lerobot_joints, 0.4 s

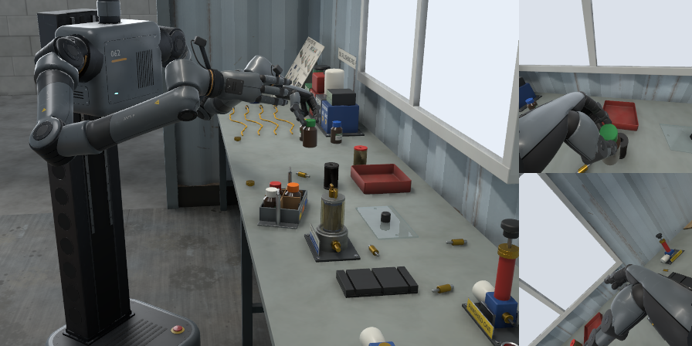R joints 34 45 -15 92 -79 47 -138, 615 -65 403, -8 97 -22, 100 7 -7, 96, tips 17 -13 122, 29 106 123, 6 107 125, -18 107 121. L joints -2 38 -9 132 -1 -88 101, 530 338 213, 52 -21 -83, -41 -91 -2, 25, tips 17 -24 123, 25 -66 125, 6 -65 124, -13 -42 57. Torso joints 689. Base. Camera 1398 -1333 692, -50 80 -33, 85 53 0
{"right_j1.pos": 34.5, "right_j2.pos": 45.2, "right_j3.pos": -15.2, "right_j4.pos": 91.6, "right_j5.pos": -79.2, "right_j6.pos": 47.4, "right_j7.pos": -138.4, "right_grip.pos": 100, "right_thumb_x.pos": 16.8, "right_thumb_y.pos": -12.7, "right_thumb_z.pos": 121.9, "right_index_x.pos": 29.1, "right_index_y.pos": 106.0, "right_index_z.pos": 123.5, "right_middle_x.pos": 5.6, "right_middle_y.pos": 107.0, "right_middle_z.pos": 124.6, "right_ring_x.pos": -18.0, "right_ring_y.pos": 106.8, "right_ring_z.pos": 121.1, "left_j1.pos": -2.4, "left_j2.pos": 37.7, "left_j3.pos": -8.7, "left_j4.pos": 131.8, "left_j5.pos": -1.1, "left_j6.pos": -87.9, "left_j7.pos": 100.7, "left_grip.pos": 26, "left_thumb_x.pos": 16.7, "left_thumb_y.pos": -24.0, "left_thumb_z.pos": 123.3, "left_index_x.pos": 25.2, "left_index_y.pos": -66.1, "left_index_z.pos": 125.0, "left_middle_x.pos": 5.6, "left_middle_y.pos": -64.7, "left_middle_z.pos": 124.4, "left_ring_x.pos": -13.5, "left_ring_y.pos": -42.2, "left_ring_z.pos": 56.7, "t1.pos": 688.8, "forward.pos": 0.0, "left.pos": 0.0, "turn_left.pos": 0.0}

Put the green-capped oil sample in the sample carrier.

{"right_j1.pos": 34.4, "right_j2.pos": 45.2, "right_j3.pos": -15.2, "right_j4.pos": 91.7, "right_j5.pos": -79.2, "right_j6.pos": 47.4, "right_j7.pos": -138.4, "right_grip.pos": 100, "right_thumb_x.pos": 16.8, "right_thumb_y.pos": -12.7, "right_thumb_z.pos": 121.9, "right_index_x.pos": 29.1, "right_index_y.pos": 105.9, "right_index_z.pos": 123.5, "right_middle_x.pos": 5.6, "right_middle_y.pos": 107.0, "right_middle_z.pos": 124.6, "right_ring_x.pos": -18.0, "right_ring_y.pos": 106.8, "right_ring_z.pos": 121.1, "left_j1.pos": 6.7, "left_j2.pos": 36.5, "left_j3.pos": -20.8, "left_j4.pos": 133.6, "left_j5.pos": 0.1, "left_j6.pos": -89.7, "left_j7.pos": 97.5, "left_grip.pos": 10, "left_thumb_x.pos": 20.1, "left_thumb_y.pos": -49.7, "left_thumb_z.pos": 116.2, "left_index_x.pos": 24.3, "left_index_y.pos": -51.2, "left_index_z.pos": 120.8, "left_middle_x.pos": 5.6, "left_middle_y.pos": -52.9, "left_middle_z.pos": 119.5, "left_ring_x.pos": -13.3, "left_ring_y.pos": -41.4, "left_ring_z.pos": 57.1, "t1.pos": 688.7, "forward.pos": 0.0, "left.pos": 0.0, "turn_left.pos": 0.0}
